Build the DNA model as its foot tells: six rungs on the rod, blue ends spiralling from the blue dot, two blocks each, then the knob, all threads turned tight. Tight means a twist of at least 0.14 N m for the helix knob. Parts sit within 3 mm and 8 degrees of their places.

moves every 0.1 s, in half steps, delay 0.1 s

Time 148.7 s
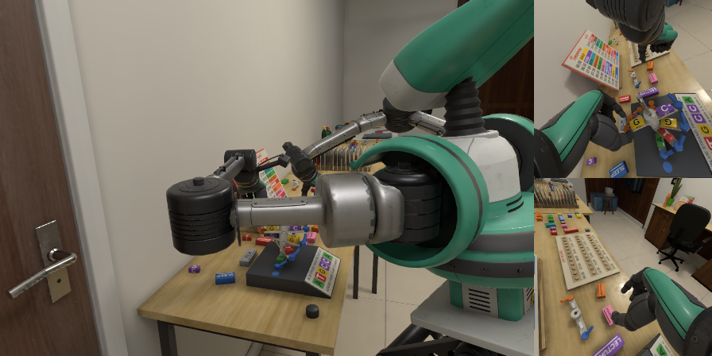C515 R533593525484590540592500538024t515520624i515575625m506544574r490540566l478539559e596520502 L493585477515599501497501400017t515475624i515431625m507456570r490458562l478460555e473543369

R427570570 L389478499501502531500m500500502r500500502l500500502e500482500
R437560560 L390514500501502534500m500500502
R453544544 L396548502500502536500m500500502l501500501
R472524526 L405574501500502536500m500500502r500501501l501500501
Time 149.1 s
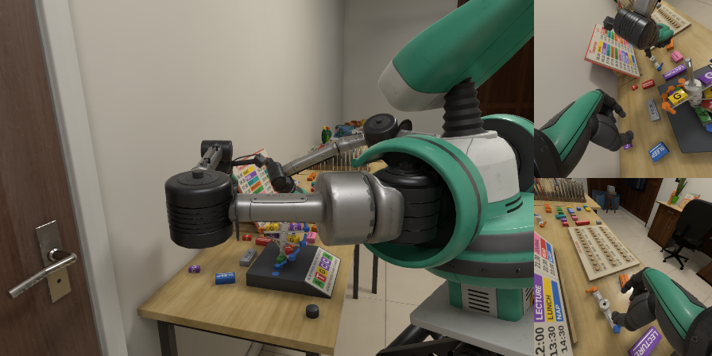C515 R518607538484590540592499538024t515520624i515575625m506544574r490540566l478539559e582535496 L469583477492600501495501400017t515476624i515430625m506456572r490458564l478460558e473540368

R490510510 L415588502503502535500m500500502
L422592502503502535500r500501501l500501501
L428590504502502532500e501524511
L439576503502502527500
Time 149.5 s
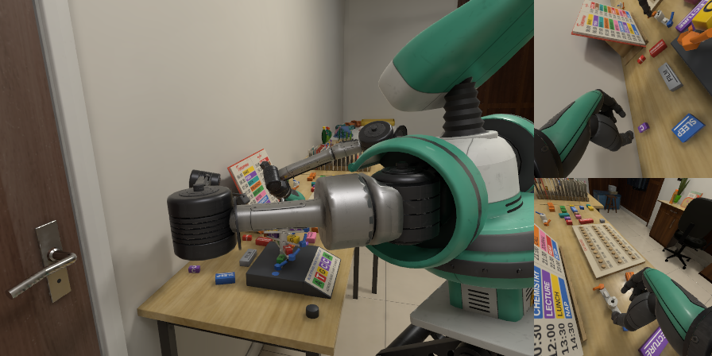C515 R516609540483590540592500539024t515520624i515575625m506544574r490540566l478539559e578540493 L449602477467594502493500400017t515476624i515430625m506457574r490459565l479460559e473546369

L455558503501502521500
R500498500 L474536500502502514500
hold
L500502500
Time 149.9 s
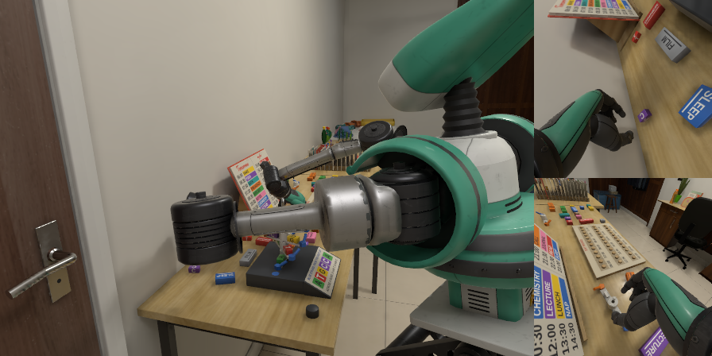C515 R516609540483590540592500539024t515520624i515575625m506544574r490540566l478539559e578539493 L439612478455589503492500400017t515476624i515430625m506457574r490460566l478461559e474550372

hold
hold
hold
R504516514
R510536526e506534505
